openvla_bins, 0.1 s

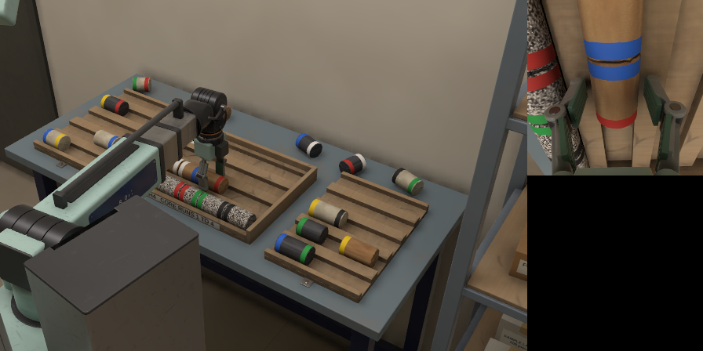R -135 9 1766, -1 80 60, 56 -49 67, 60. Base. Camera 1082, 1 -80 -60

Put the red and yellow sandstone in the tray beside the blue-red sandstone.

128 120 122 128 128 128 159 128 128 128
